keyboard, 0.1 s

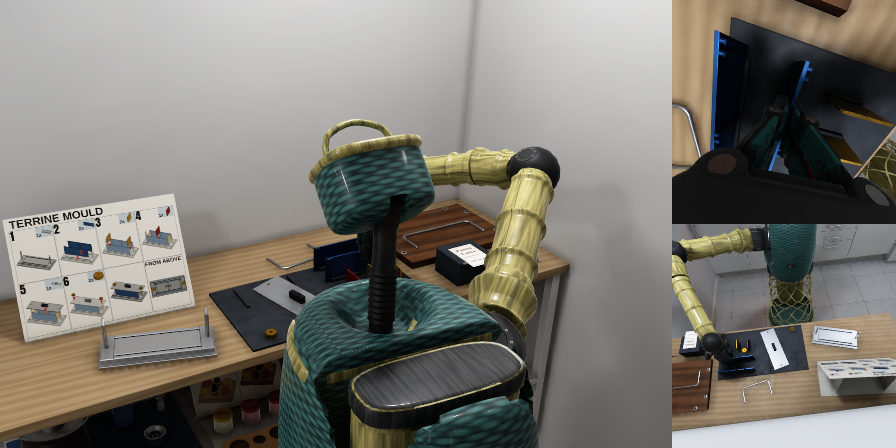R 103 1004 1928, 0 100 0, 48 0 -88, 4. Base. Camera 1073, 1 43 90, 100 -1 0

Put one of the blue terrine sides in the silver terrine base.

> x3
